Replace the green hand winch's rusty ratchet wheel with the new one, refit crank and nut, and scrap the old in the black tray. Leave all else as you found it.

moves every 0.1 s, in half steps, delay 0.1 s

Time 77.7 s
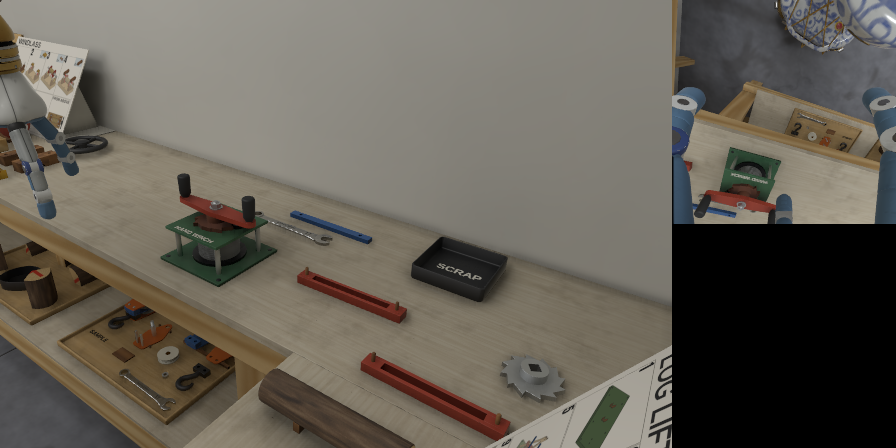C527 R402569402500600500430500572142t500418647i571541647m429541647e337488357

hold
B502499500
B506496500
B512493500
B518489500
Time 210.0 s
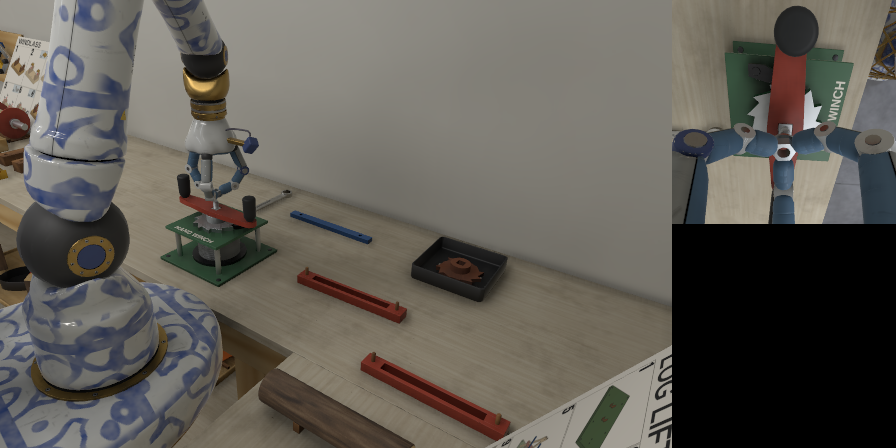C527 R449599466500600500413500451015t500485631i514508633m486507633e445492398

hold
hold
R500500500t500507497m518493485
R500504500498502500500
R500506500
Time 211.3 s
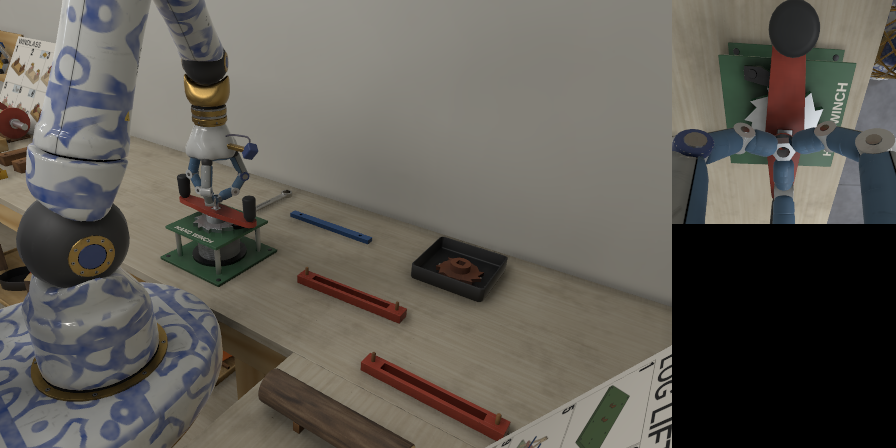C527 R449601466500600499412499453015t500485632i515508633m487507633e446493400

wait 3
R500498500i482493486
hold
R500494500
R500494500
R500494500
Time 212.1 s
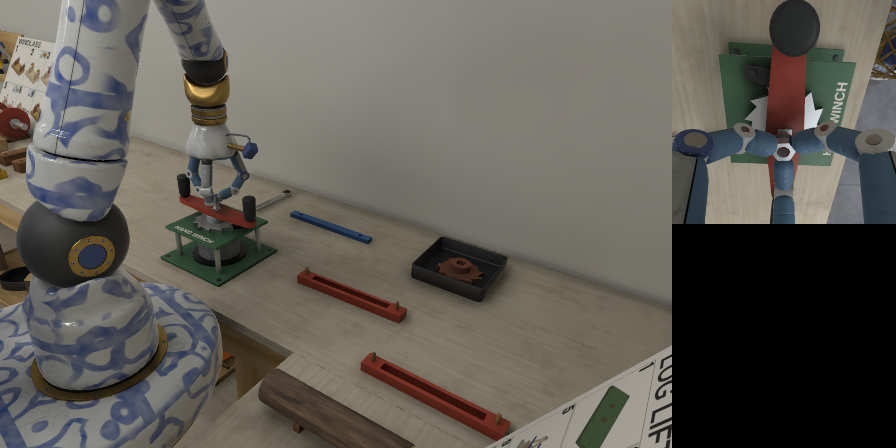C527 R449600466500600499412499452015t500485632i515508633m487507633e446492399

R500496500
hold
hold
hold
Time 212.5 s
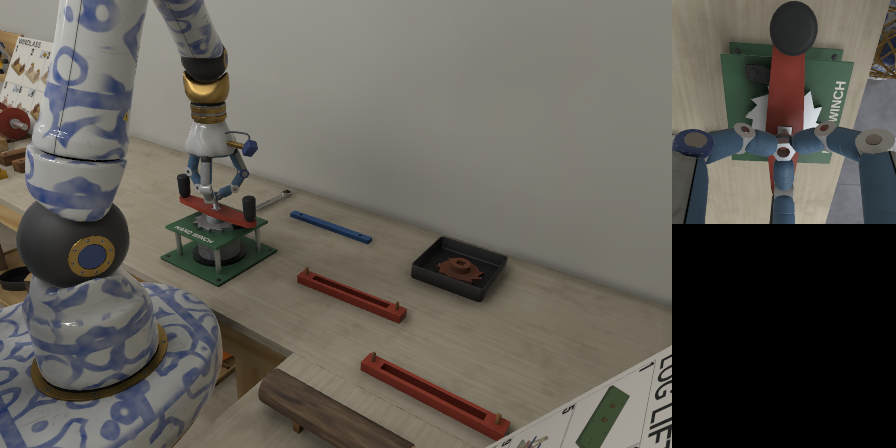C527 R449600466500600499412499452015t500485632i515508633m487507633e446492399

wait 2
R498500498500502498500
R498502498498504496500
R498504498
R500508500
R500510500t500506497i481493485m518494485
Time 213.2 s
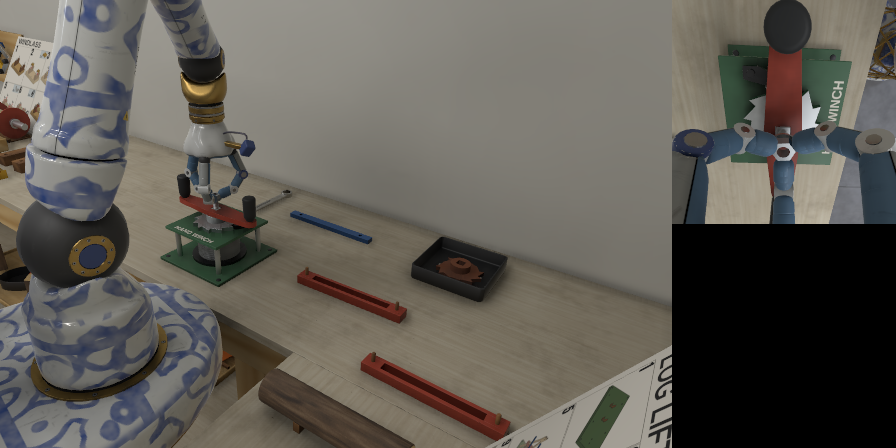C527 R448601466501600498411500454015t500485632i515508633m487507633e446492400

R500510500
R500508500
R500508500
R500508500
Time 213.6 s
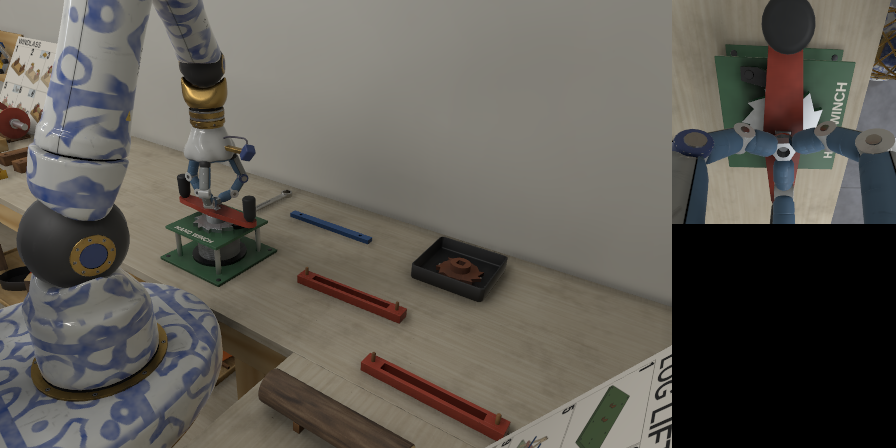C527 R448603466501600498411500454015t500485632i515508633m487508633e447493401

R500508500
R500506500
R500500500
hold
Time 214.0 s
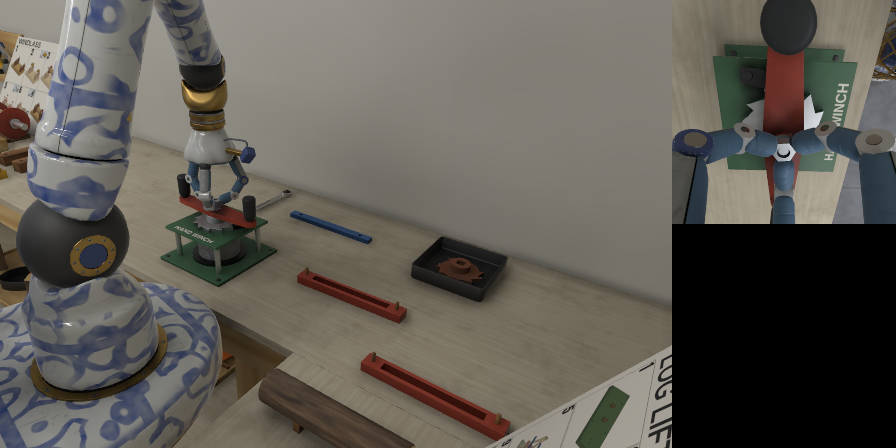C527 R448603466501600498411500454015t500485631i515508633m487508632e447493401

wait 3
Rt500505499
R500500500500510500500
R500500500500548500500
R500500500500588500500
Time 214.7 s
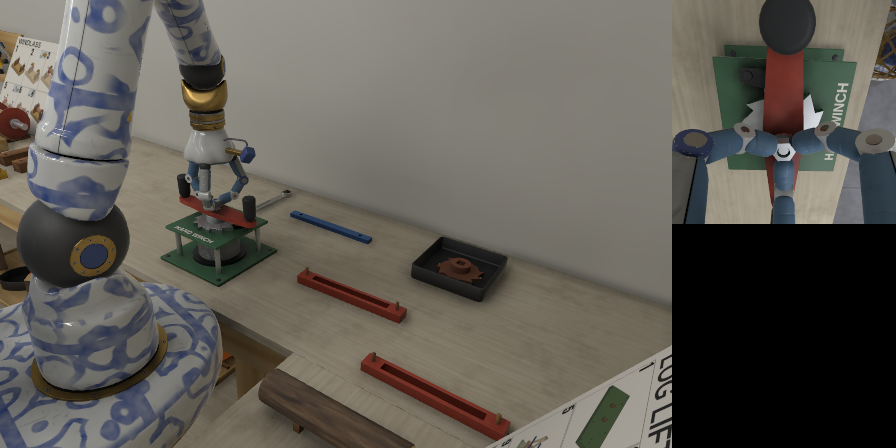C527 R448603466501600498408500460015t500485632i515508633m487508632e446493401

R500500500500608500500
R500500500500612500500
R500500498500612500500
R500500498498612500500
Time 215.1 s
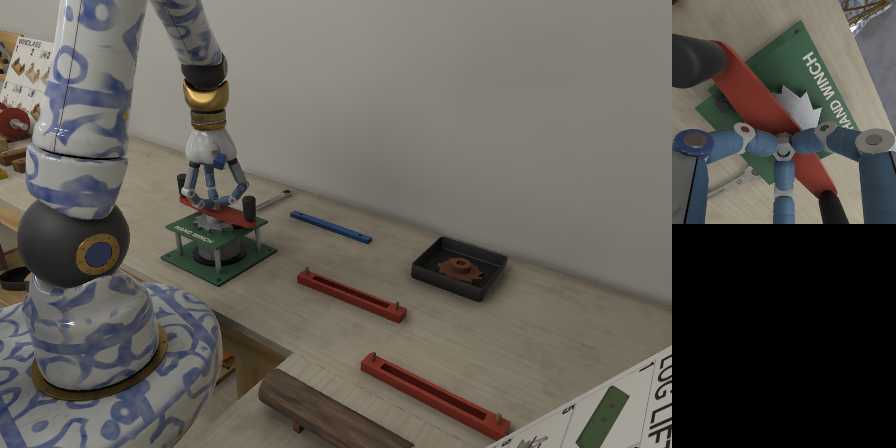C527 R448603466500600498406501535015t500485632i515508633m487508632e444493402

R500500498498612502500
R500500498500612502500i480493484
R498500498500612500500
R498500498500610500500
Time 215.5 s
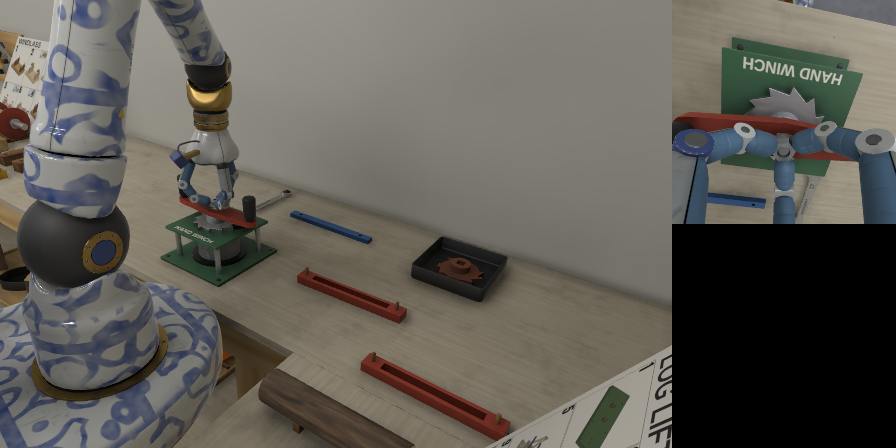C527 R449603466498600499460500592015t500485632i515508633m487508633e442492402

R498500498500610500500
R498500498500612500500
R498500498500612502500
R498500498500612502500
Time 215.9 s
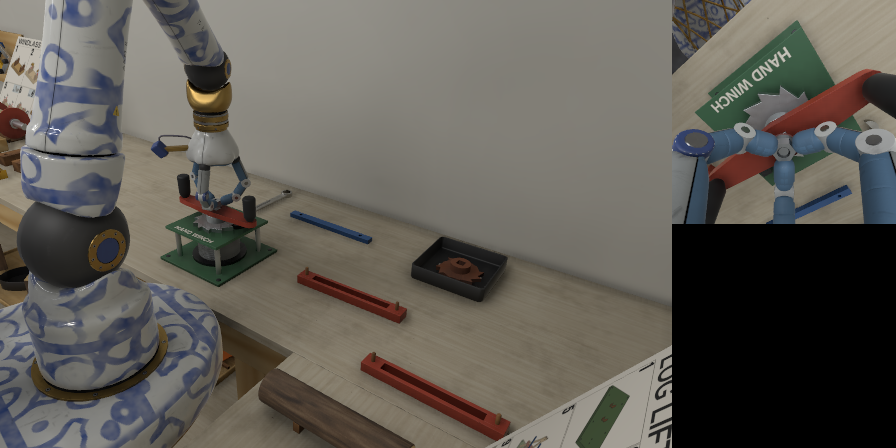C527 R449603466498600501539500592015t500485632i514508633m486508633e439492401

R498500500500612500500
R496500500500612500500
R496500500500612500500
R498500500500610500500
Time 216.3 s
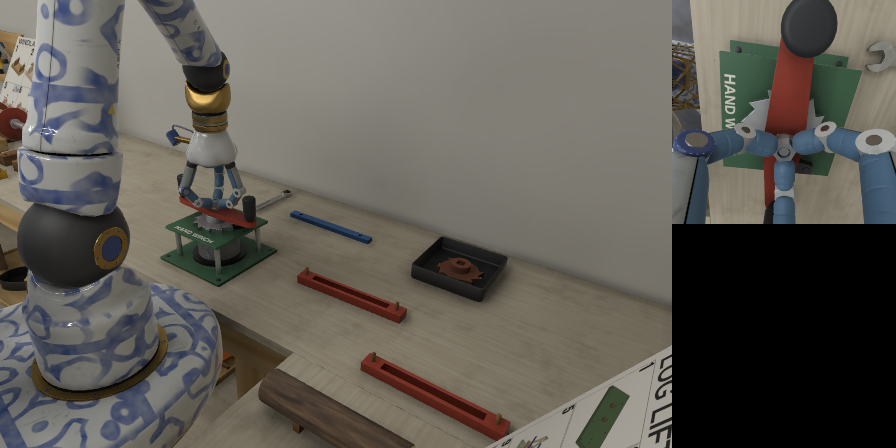C527 R449603466499600502593500536015t500486632i514509633m486509633e437491401

R498500500500610500500
R498498500500612500500
R498498500500612500500
R498500500500612500500
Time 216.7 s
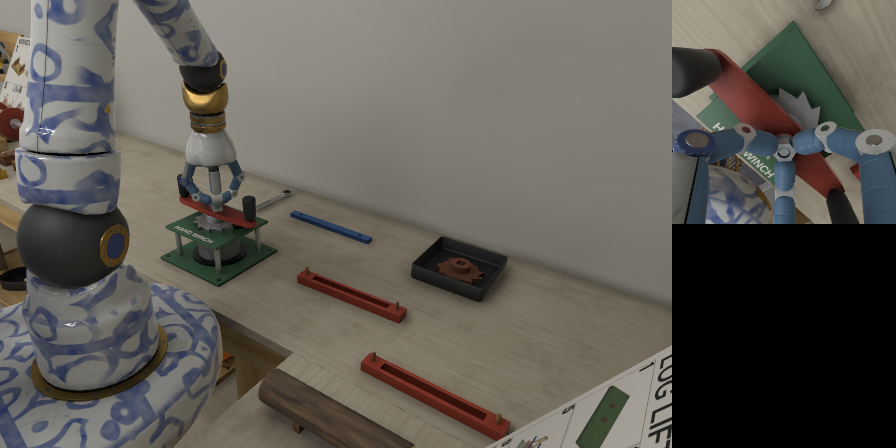C527 R449603466501600502590500457015t500486632i515509633m487509633e435491401

R498498500500612500500
R498498500500600500500
R498498500500562500500
hold
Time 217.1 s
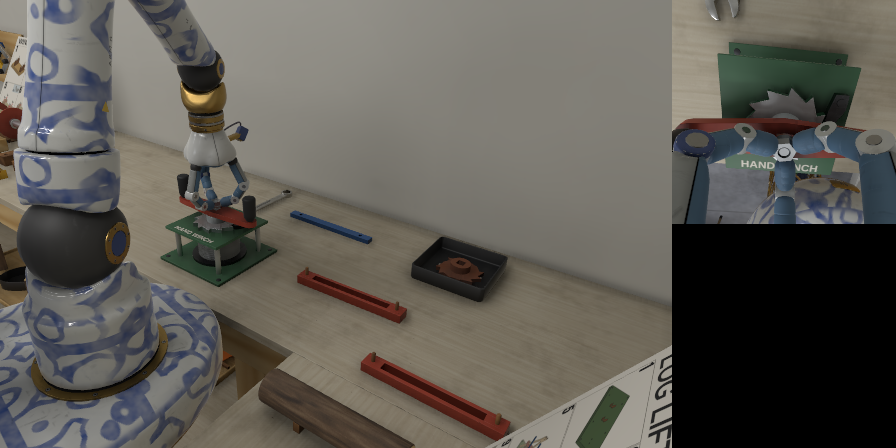C527 R448603466502600502538501408015t500486632i515509633m487509633e434491401

R498498500500504500500
hold
Ri480494484
R500500500500500500500
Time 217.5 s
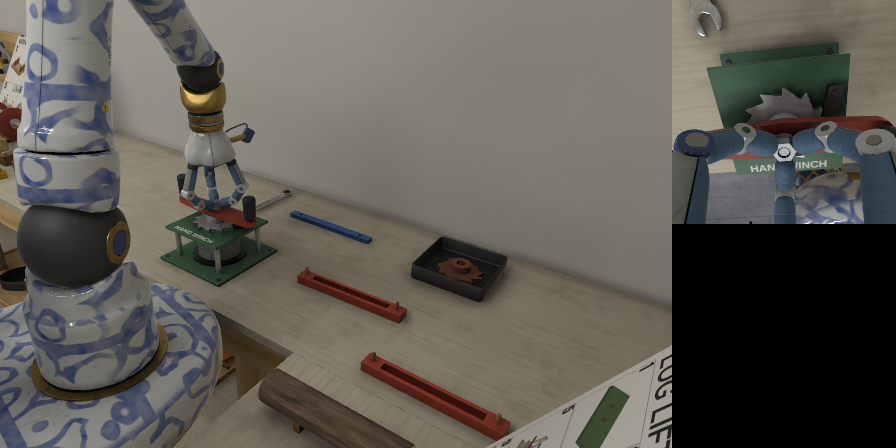C527 R448603466502600502533501406015t500486632i515509633m487509633e434491401

hold
hold
hold
R498498500500494500500t500503499i484494487m515493489
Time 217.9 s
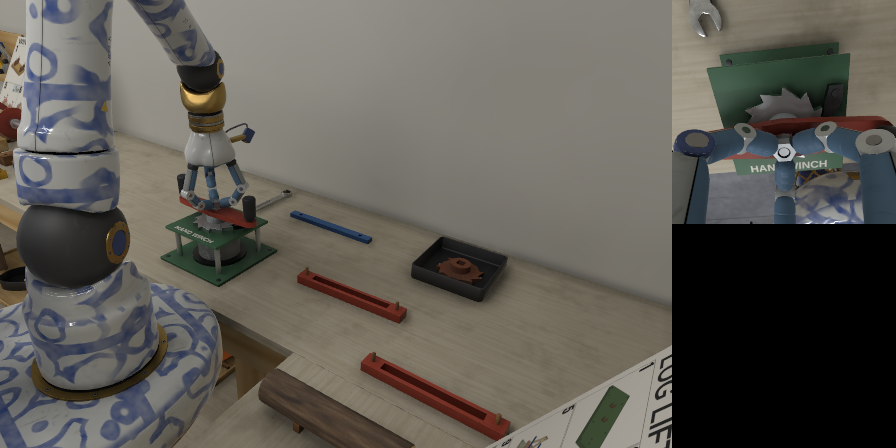C527 R448603466502600502533501406015t500486632i515509633m487509633e434491401

R498498500500490500500t500501500i493498496m506497497
R498498500500486500500t500499500i501500500m500501500
R498500500500476500500i501500500m499501500
R500500500500444500500t500498500i502501500m498501500
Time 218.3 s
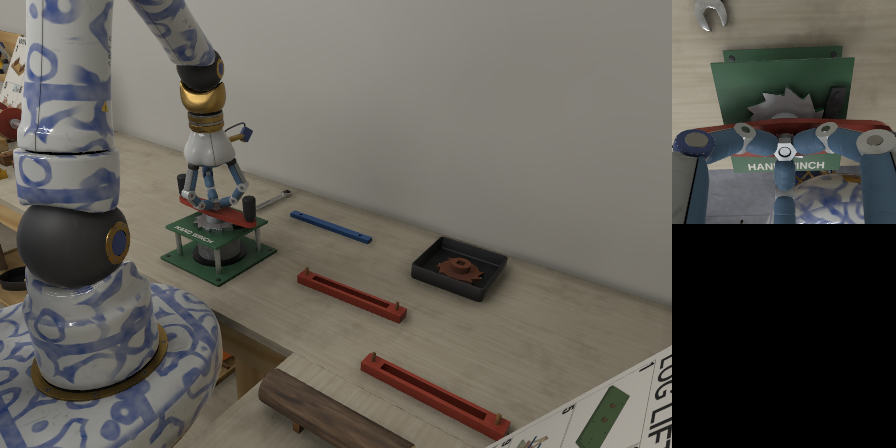C527 R448603466502600502543501410017t500485632i515509633m487509633e434491401

R502500500500412500500t500497500i502501500m497502500
R502500500500394500500t500495500i504502500m496502500
R500500500500390500500i503501500
R500498500500390500500
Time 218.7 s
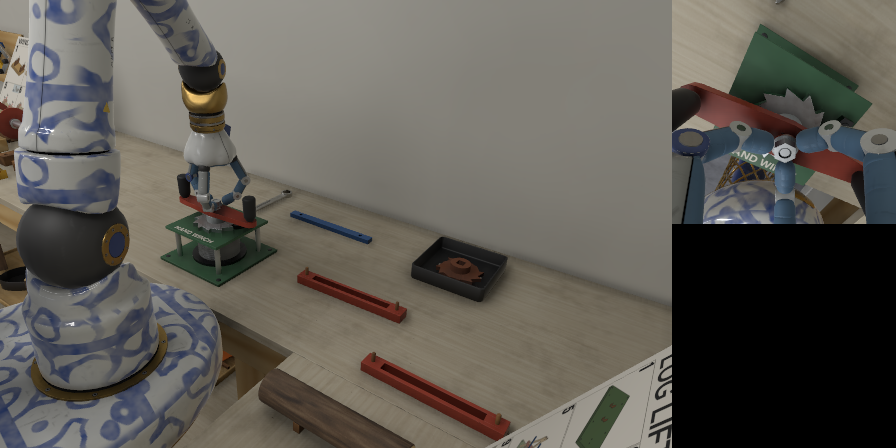C527 R448603466500600502591501459025t500480632i518511633m483511633e435491401

R502498500500392500500
R502500500502392500500t500499501m499500500
R502500500502390500500
R500500500500390500500t500499500i500500499
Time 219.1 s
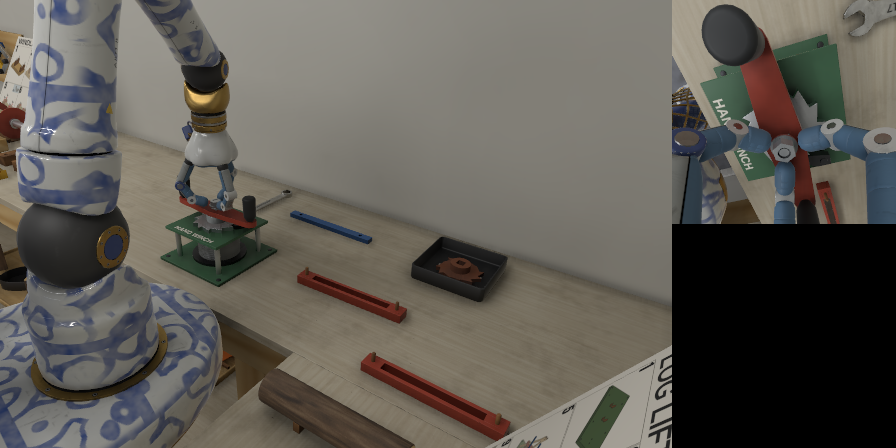C527 R449603466499600502593500536027t500479633i519511633m482511633e437491400

R500500500500392500500
R500500502500392500500
R502498502500390500500
R502500500500390500500
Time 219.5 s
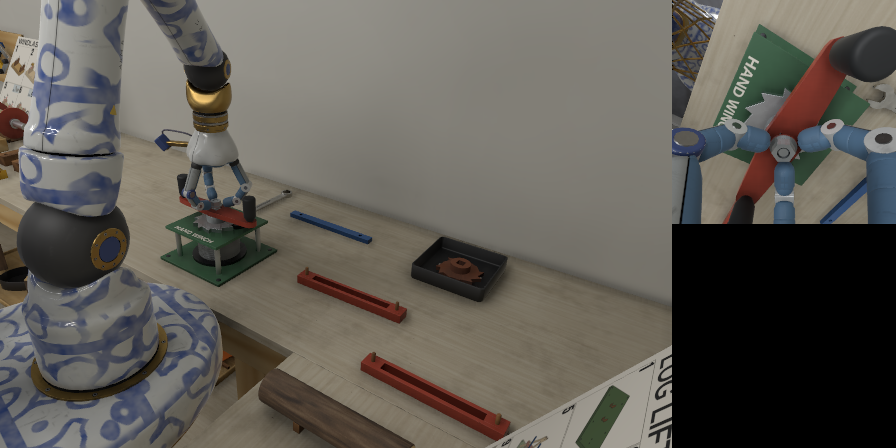C527 R449603466497600500540501592027t500478632i519511632m482511633e440492401

R500500500500392500500
R500500500500392500500
R500500500500390500500
R502500500502390500500
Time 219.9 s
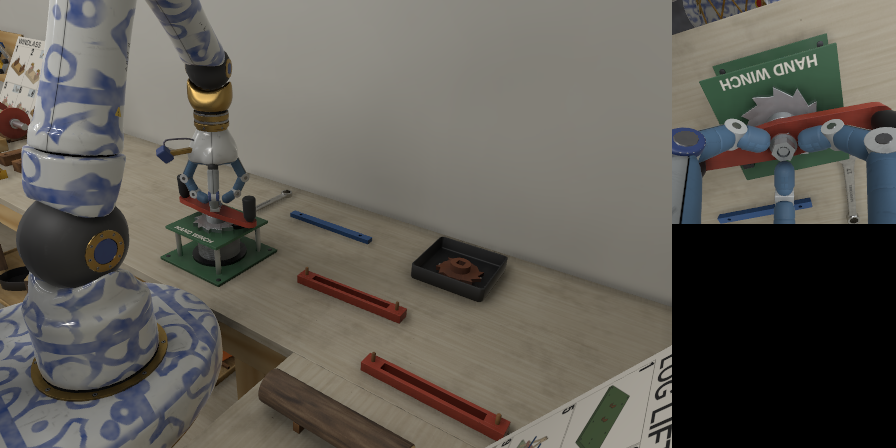C527 R449603466498600498463501593027t500478632i519511632m482511633e442492402

R500498500502392500500
R500498500500392500500
R500500500500392500500
R500500500500390500500
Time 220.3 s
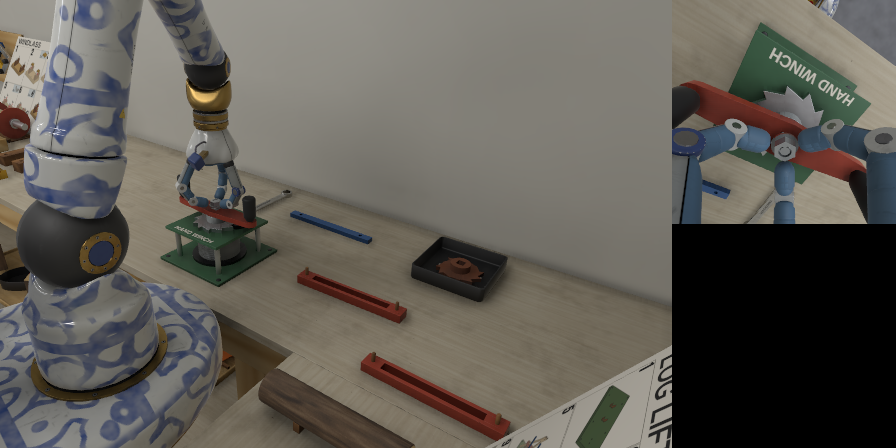C527 R449603466499600498408500540027t500478632i519511632m482511633e444493402

R500500500500390500500
R500500500500392500500
R500500500502392500500
R500500500502390500500
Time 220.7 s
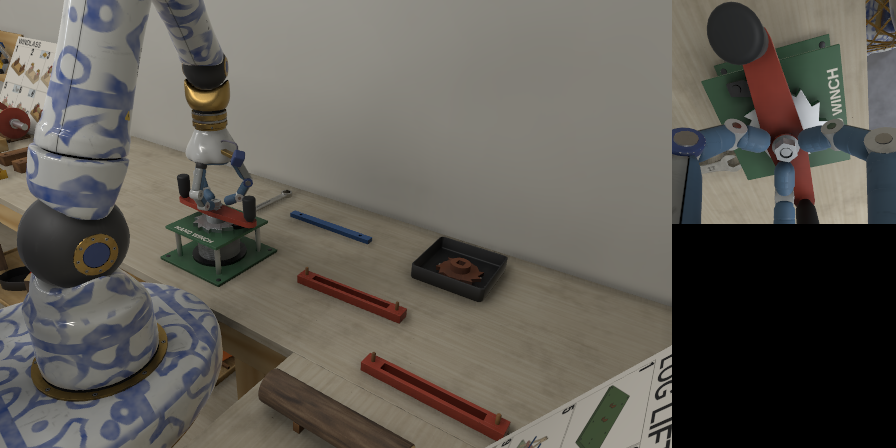C527 R449603466501600498407500463027t500478632i519511632m482511633e446493401

R500498500502398500500
R500500500500436500500
R500500500500476498500
R500500500500496500500
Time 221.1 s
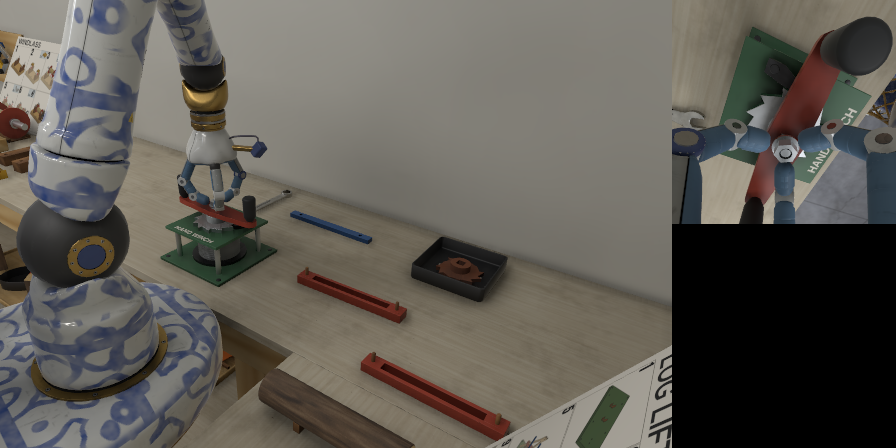C527 R449603466502600499436501423027t500478632i519511632m482511633e448493401

Rt500503500i498499500m503498500
Rt500505500i496498500m504497500
Rm504497499
Rt500504500i496498500m505497499
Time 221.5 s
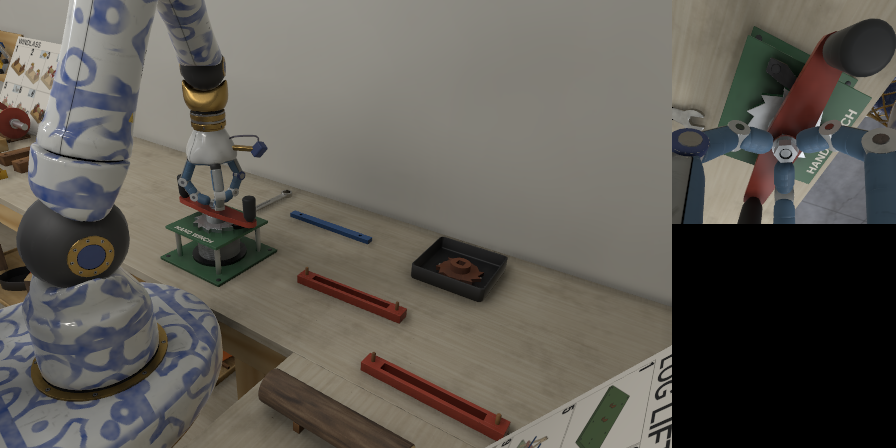C527 R449603466502600499436500423020t500483632i516509632m485509633e448493401

Rt500503500i496498500m502499500
Rt500503500i500500501m501500500
Rt500504500i500500499m500500499
Rt500501498i496498497m504497497
Rt500505496i490494493m510494493
Rt500508493i486492490m515491489
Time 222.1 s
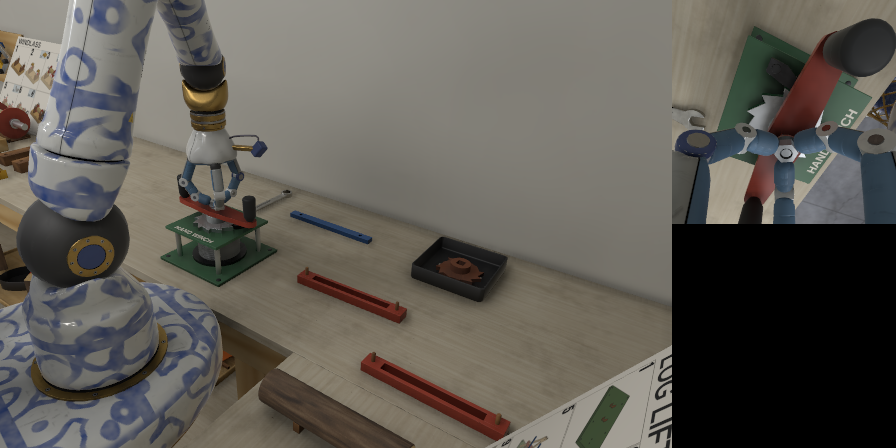C527 R449603466502600499436500423017t500485632i515509633m485509633e448493401

R502498500500508500500m515492490
R502498500500544500500i485492490
R502498500500584500500t500509493i484492489m516491489
R502498500500608500500t500510493i483492488m516490488
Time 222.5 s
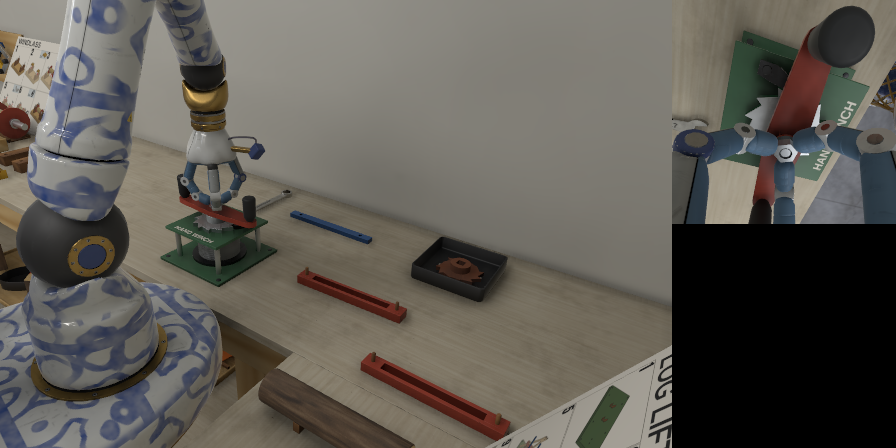C527 R449603466501600498416500446017t500485632i516508633m485509633e447493401

R500500500500612500500
R500500500498612500500
R502500502498612500500
R502500502500612500500
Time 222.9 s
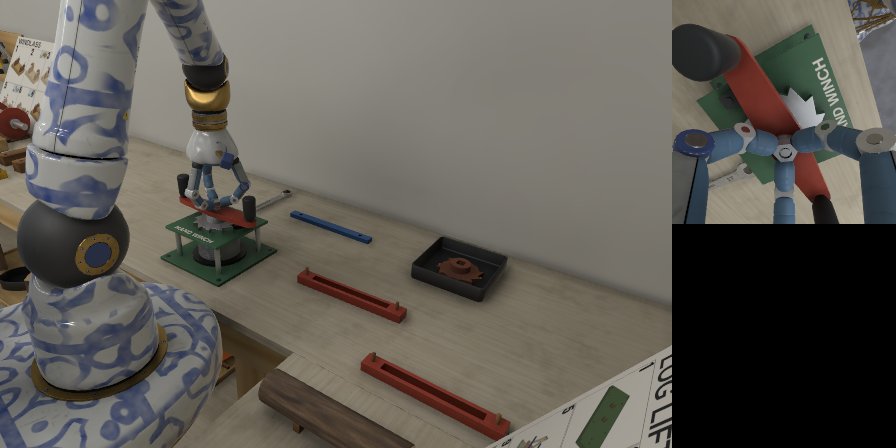C527 R449603466500600497403500524017t500485632i516508633m485509633e444493402

R500498502500610500500
R500498502500610500500
R500498502500612500500
R502498502500612500500i482494488
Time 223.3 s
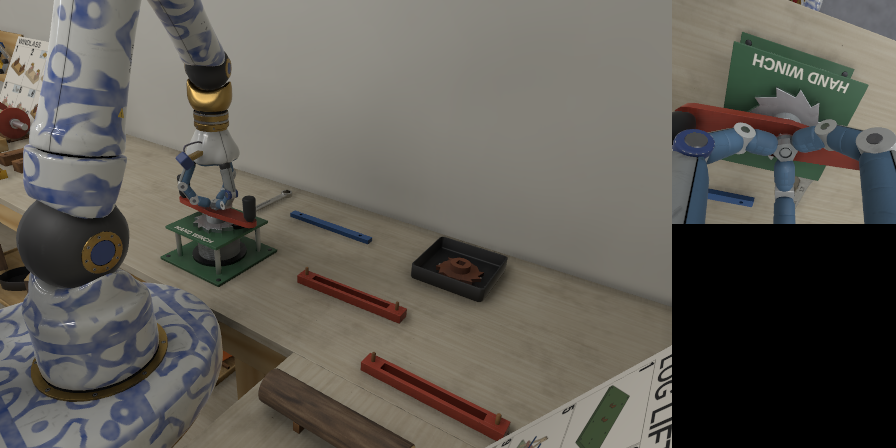C527 R449603466498600498450500586017t500485633i516507633m485509633e442492402

R502498504500612500500
R502498504500612500500
R502498504500612500500
R502498504500610500500
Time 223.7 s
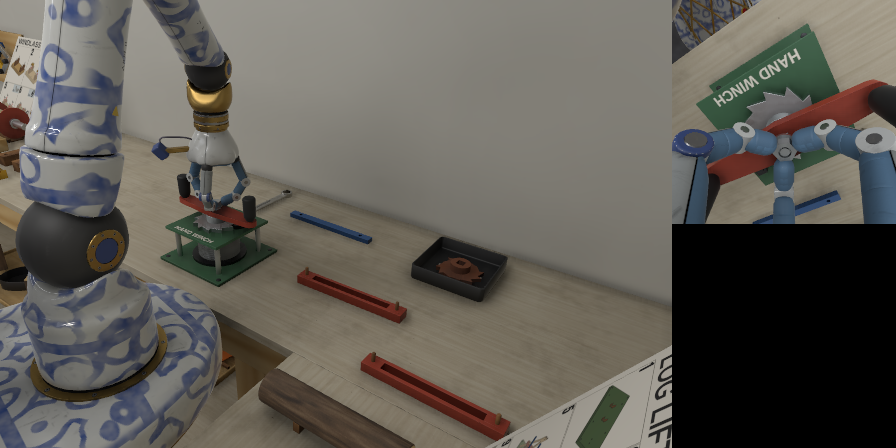C527 R449603466498600500528501596017t500484633i516507633m485508633e440492401

R502498502500610500500
R502498502500612500500
R502498502500612500500
R502498502500612500500
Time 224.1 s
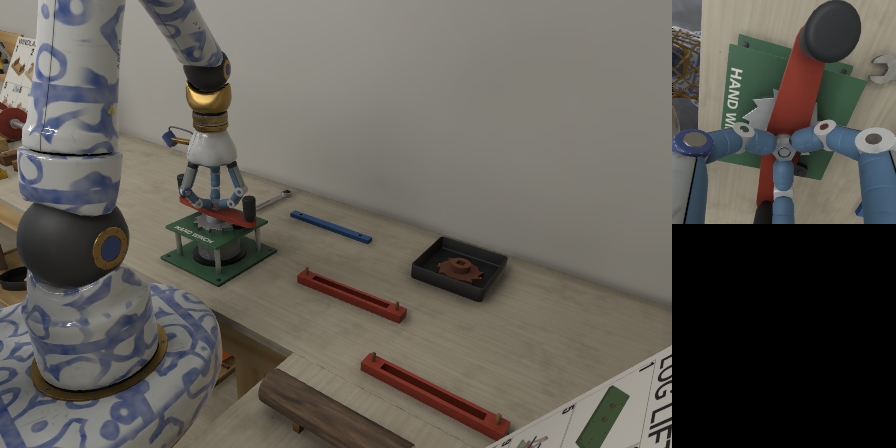C527 R449603466498600501588501547017t500484633i515507633m485508633e438492401

R502498502500612500500
R504498502500610500500
R504498502500610500500
R502498502500612498500
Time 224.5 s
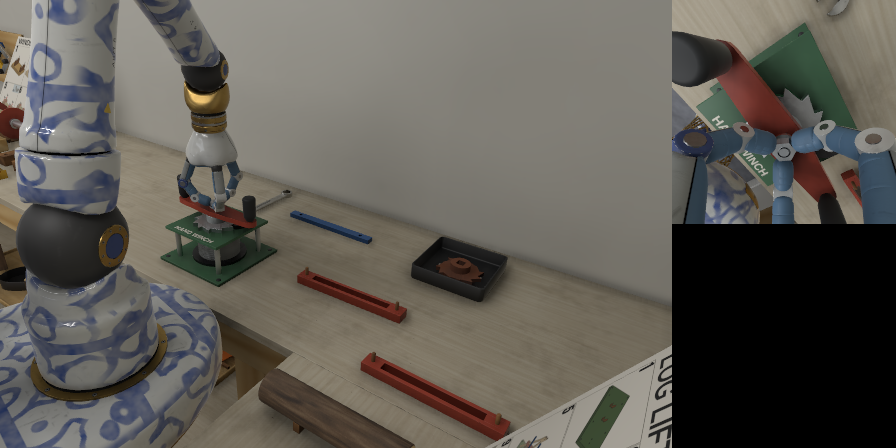C527 R449603466500600502595501469017t500484633i515507633m485508633e436491401

R502498502500612498500t500512491i482495488
R502498502500612500500
R504498502500604500500
R502498502500566500500t500509494m517492487
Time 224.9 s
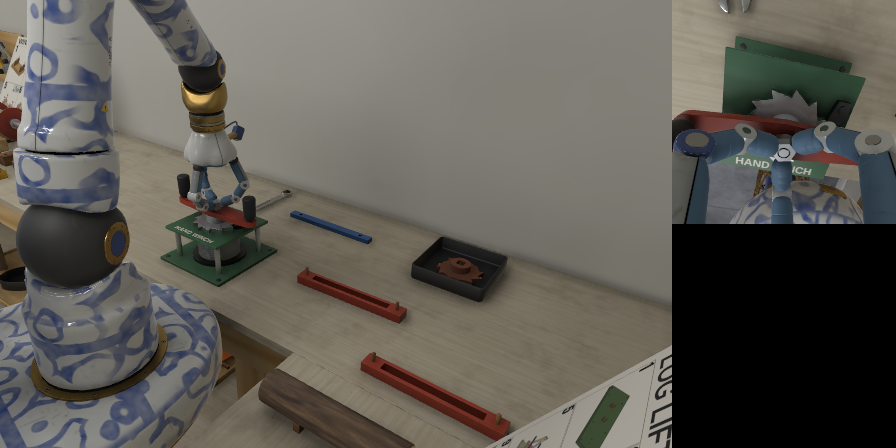C527 R449603466502600501545500411014t500486631i511508632m484506634e434491402

R502498500500526500500i488494491m518493487
hold
hold
R502498500502494498500t500507496i491495494m514494490
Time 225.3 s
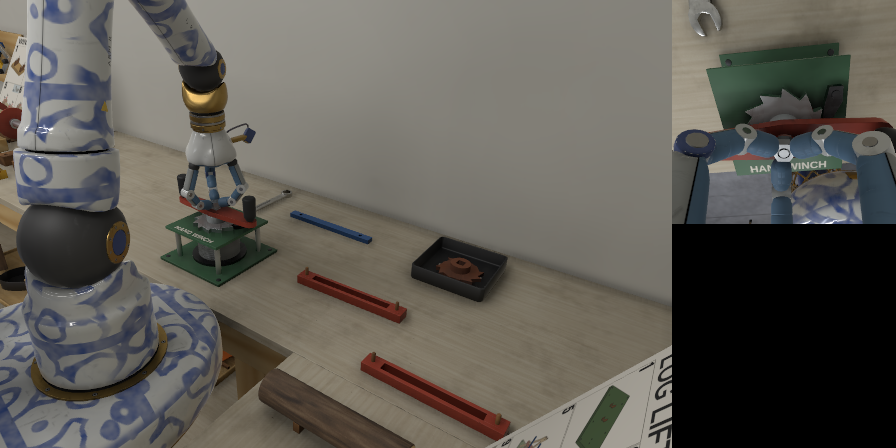C527 R449603466502600501534500406013t500486631i511508631m484507634e434492402

R502498500502490498500t500502498i497498498m505498497
R502498500500486500500t500499500i501500500m500501500
R502498500500476500500t500499500i501501500m499501500
R500500500500444500500t500498500i502501500m498501500
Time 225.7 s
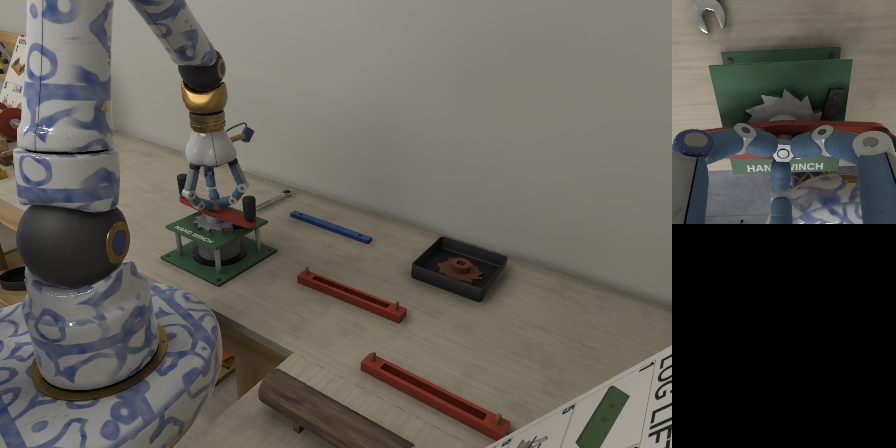C527 R449603466502600501543500410016t500485632i511509632m483507634e434491402

R500500500500410500500t500498500i503501500m497501500
R502500500500394500500t500495500i505502500m496503500
R502500500502390500500t500494500i505502500m498503499
R500500498502390500500t500494500i504501501m500503499
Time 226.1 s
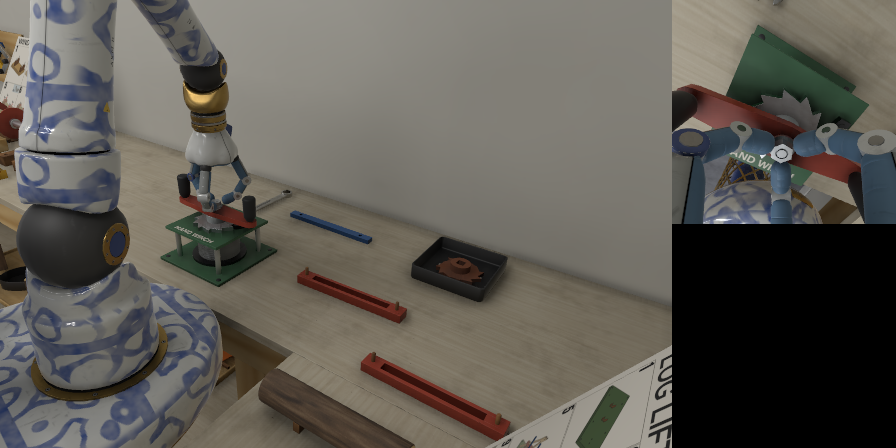C527 R449603466501600502591500459024t500480632i516510632m480509634e435491401

R500500500500390500500t500498501
R500500500500392500500
R500500500500392500500i501500500
R500500500500392500500t500501500
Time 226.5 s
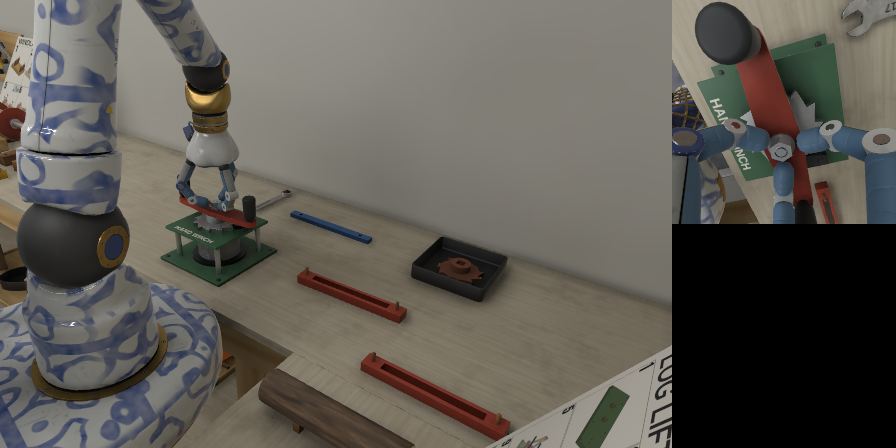C527 R449603466499600502593500536027t500478633i518511633m481511633e437491401

R500500500500390500500m501500500
R500500500500390500500
R500498500500390500500
R500498500500392500500
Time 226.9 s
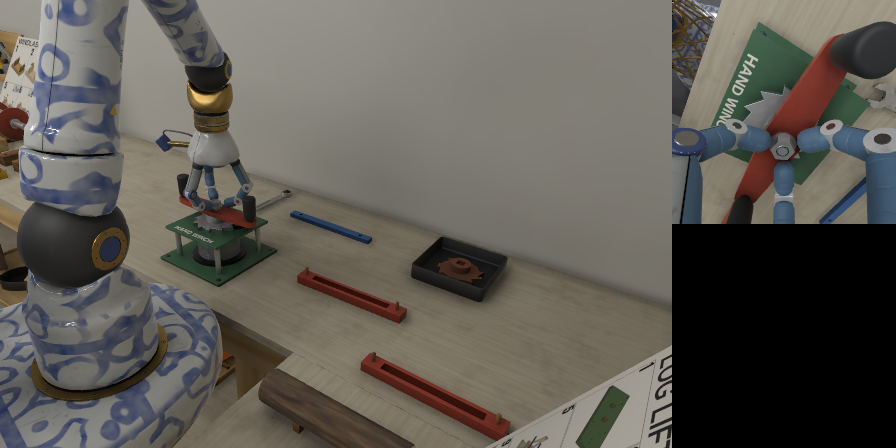C527 R449603466498600501540500592027t500479633i518511632m482511633e439492401

R500500500500392500500
R500500500500390500500
R500500500500390500500
R500500500500392500500
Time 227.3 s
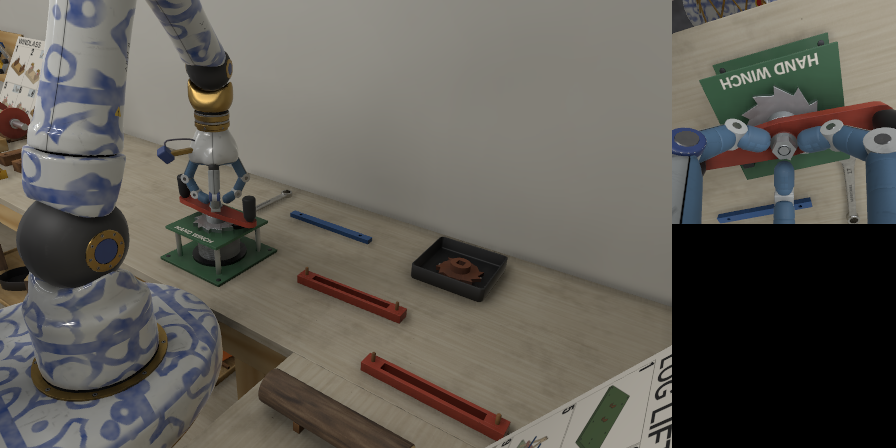C527 R449603466498600498463501593026t500479633i518511632m482511633e442492402

R500500500500392500500
R500500500500390500500
R500500500502390500500
R500500500502392500500
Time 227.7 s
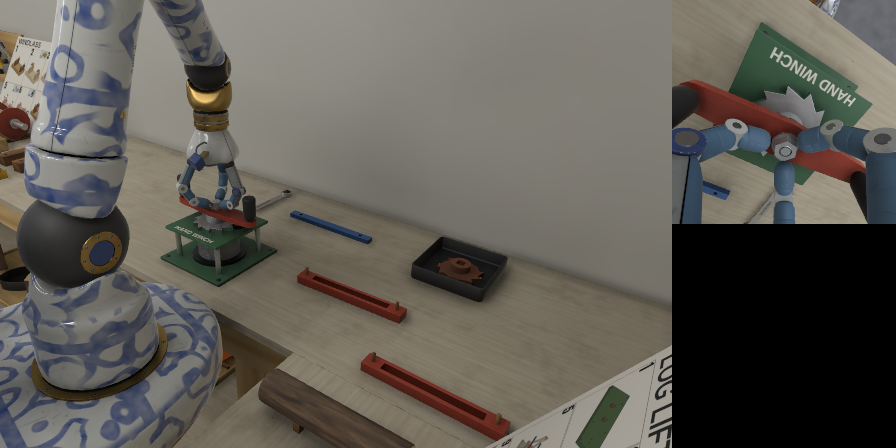C527 R449603466499600498408500539026t500479633i518511632m482511633e444493402

R500500500500392500500
R500500500500392500500
R500500500500390500500
R500500498500390500500
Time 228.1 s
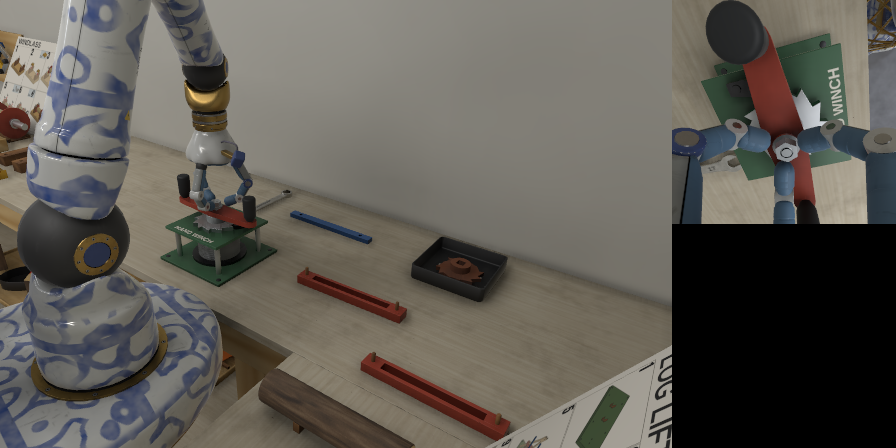C527 R449604466501600498407500462026t500479633i518511632m482511633e446493402

R500500500502398500500
R500498500502436500500
R500498500500476500500
hold
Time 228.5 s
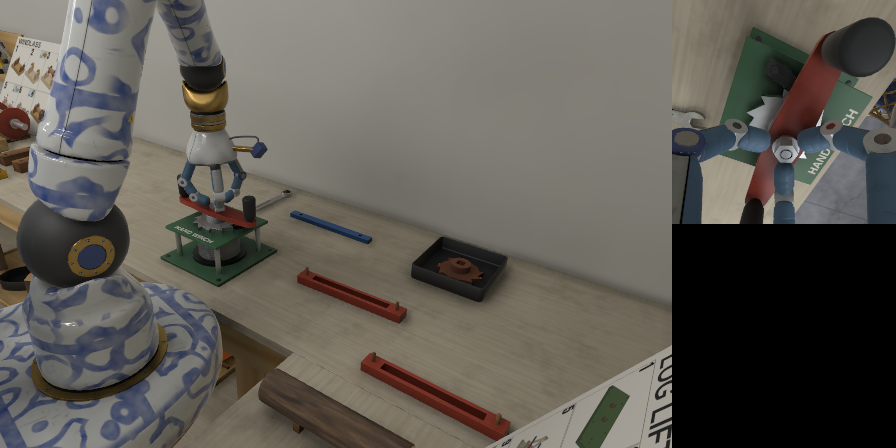C527 R449603466502600499436500423026t500479633i518511632m482511633e448493401

R500500500500500500500t500503500i498499500m503498500
Rt500505500i496498500m504497500
Rt500505500m505497500
Rt500504500i496498500m505497500
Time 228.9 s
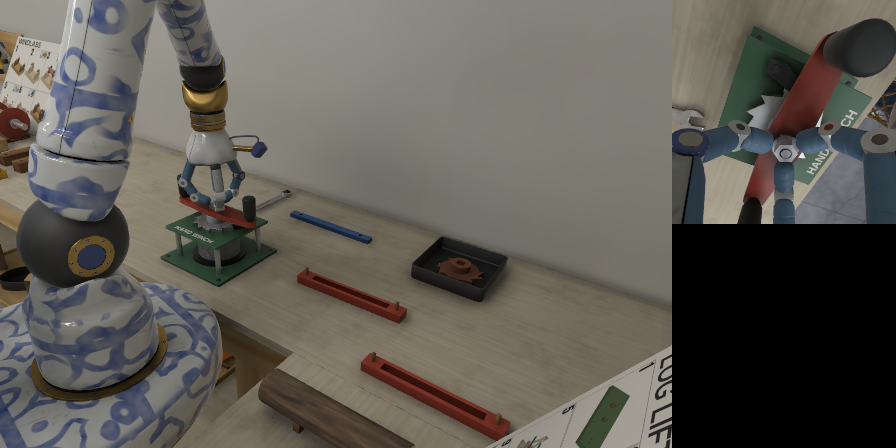C527 R449603466502600499436500423019t500483633i516509632m484509633e448493401

Rt500504500i496497500m500500499
Rt500504500i496497500m500500499
Rt500504500i501500500
Rt500501499i497498498m504498498
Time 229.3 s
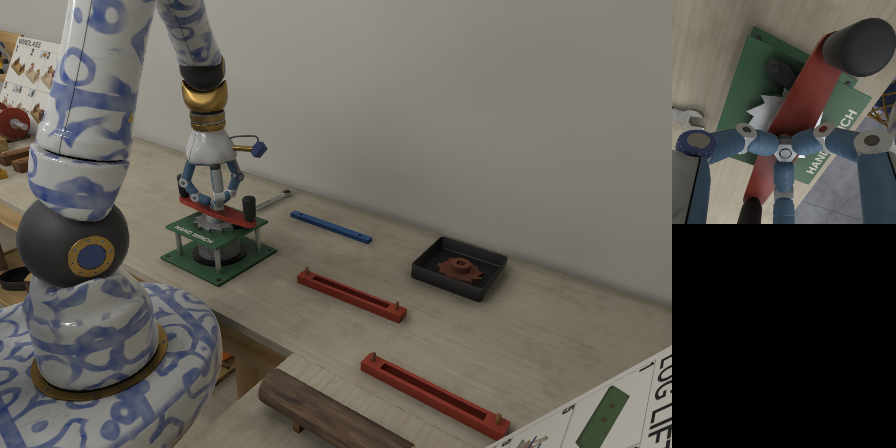C527 R449603466502600499436500423015t500487633i514508633m484509633e448493401

Rt500505496i492495494m511494494
Rt500508493i486492489m515491489
R502500500500508500500t500506495i489494492m513493491
R502500500500544500500
R502500500500586500500i489494492m513492491
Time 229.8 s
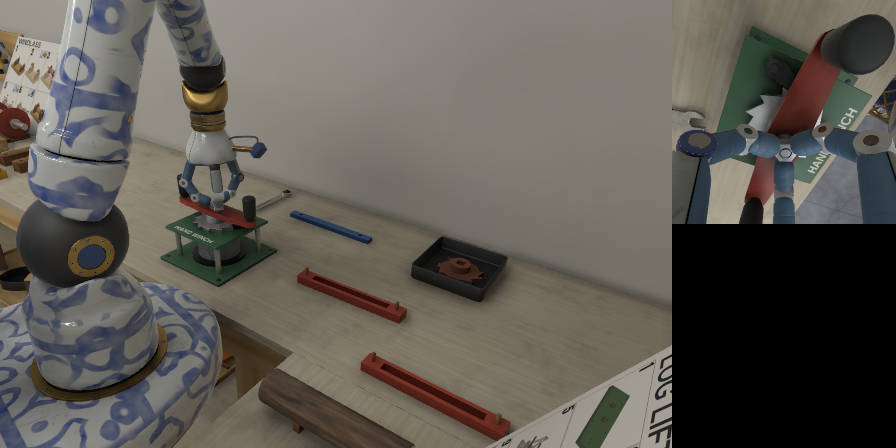C527 R449603466502600499427500432014t500487632i513507632m485509633e447493401

R502500500500608500500t500507495i487494491m514491490
R502500500498612500500t500509494i485493490m515490489
R502500500498610500500i485493489m516490488
R502500502498610500500
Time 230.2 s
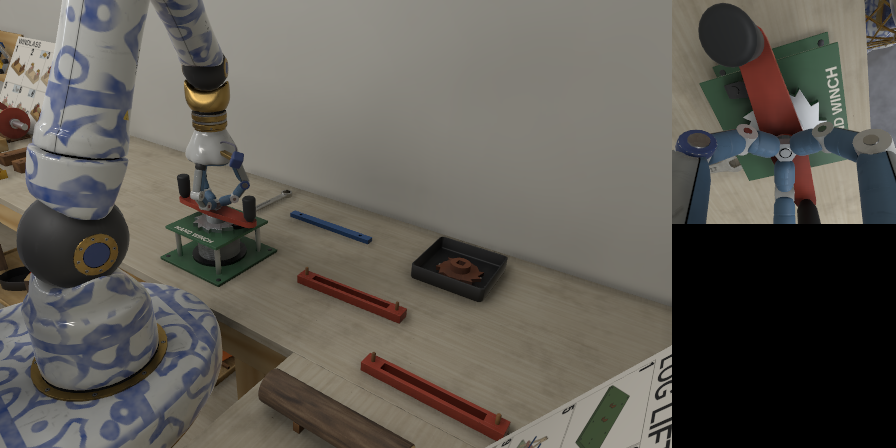C527 R449604466500600498400500503014t500487632i513507632m485509633e445493402

R502500502500612498500
R502500502498612498500
R500500502498612500500
R502500502500612500500
